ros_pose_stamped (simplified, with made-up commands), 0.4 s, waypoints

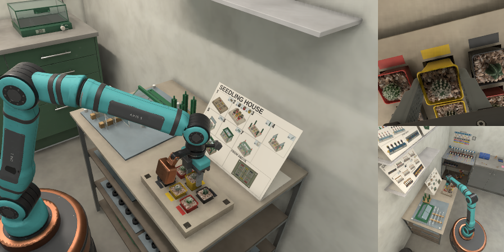R 520 -578 69, 0 0 -100, -19 -98 0, 49. Base. Camera -60 -1062 865, 60 54 -60, 69 -72 4
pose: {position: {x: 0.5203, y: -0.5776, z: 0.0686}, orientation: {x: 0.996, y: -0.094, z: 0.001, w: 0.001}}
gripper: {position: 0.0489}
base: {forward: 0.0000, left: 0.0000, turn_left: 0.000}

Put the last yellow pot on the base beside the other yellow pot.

pose: {position: {x: 0.5201, y: -0.5782, z: 0.0485}, orientation: {x: 0.995, y: -0.097, z: 0.001, w: 0.001}}
gripper: {position: 0.0399}
base: {forward: 0.0002, left: -0.0003, turn_left: 0.000}
